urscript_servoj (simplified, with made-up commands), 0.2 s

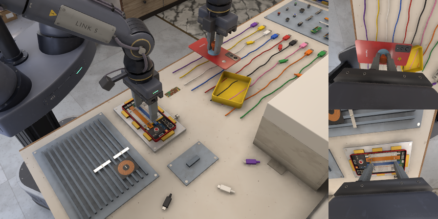R joints -16 48 8 92 -31 52 -18, 481 -41 836, 0 0 -100, -89 46 0, 61. L joints 11 48 19 68 -37 70 -100, 592 235 879, 0 0 -100, 89 -46 0, 18. Torso joints 463. Camera 738 -456 1372, -29 60 -75, 92 39 -5
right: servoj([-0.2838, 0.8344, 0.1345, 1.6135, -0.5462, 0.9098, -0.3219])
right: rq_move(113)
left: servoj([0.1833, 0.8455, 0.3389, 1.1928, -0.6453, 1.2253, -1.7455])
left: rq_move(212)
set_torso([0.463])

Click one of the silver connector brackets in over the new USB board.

right: servoj([-0.2843, 0.7899, 0.1163, 1.6421, -0.5293, 0.9036, -0.2607])
right: rq_move(206)
left: rq_move(254)
